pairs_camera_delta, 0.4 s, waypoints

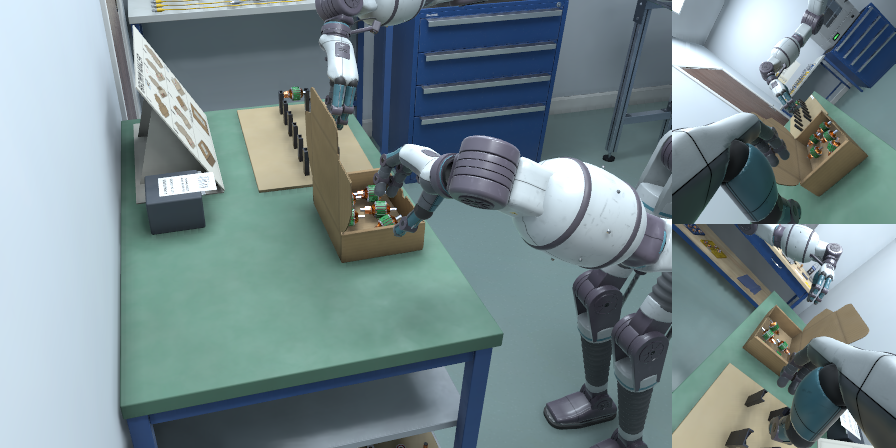R -8 -247 1544, -25 83 49, 17 54 -83, 45, tips 21 25 153, 34 91 154, 9 91 154. L 99 -29 1150, -42 59 69, 24 80 -55, 62, tips 21 -17 153, 34 -99 154, 9 -99 154. Base. Camera 1656, 0 -84 -55

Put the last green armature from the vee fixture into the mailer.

R: position x=-40 y=-81 z=+123 rotation rx=-0.1 ry=-2.1 rz=+0.7 grip=-1 thumb thumb_x=+0 thumb_y=+0 thumb_z=+0 index index_x=+0 index_y=+0 index_z=+0 middle middle_x=+0 middle_y=+0 middle_z=+0 | L: position x=+0 y=+0 z=-1 grip=+1 thumb thumb_x=+0 thumb_y=+0 thumb_z=+0 index index_x=+0 index_y=+1 index_z=+0 middle middle_x=+0 middle_y=+0 middle_z=+0 | base forward=+0 left=+0 turn_left=+0.0
